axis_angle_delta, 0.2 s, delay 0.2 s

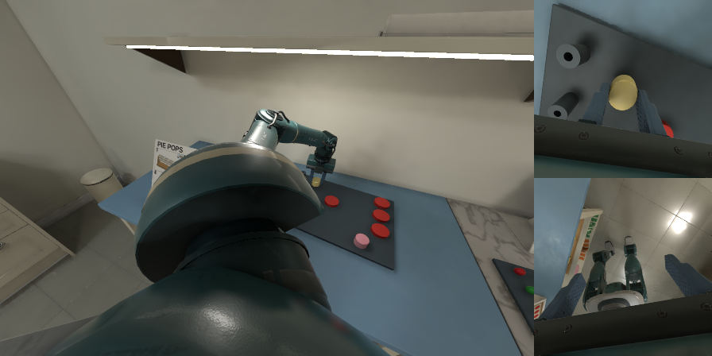R 327 -130 403, 0 0 -100, 0 -100 0, 110. L 432 639 55, 4 10 -99, 81 -59 -2, 37. Base. Head 75 39. Camera 51 83 571, 20 76 -62, 97 -25 0

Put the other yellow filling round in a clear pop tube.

right position: 0.0 0.0 0.0
left position: -5.8 2.1 6.5; rotation: 0.03 -0.02 1.00 3.4; gripper: 3.4
base: 0.0 0.0 0.0
head: -0.2 0.0
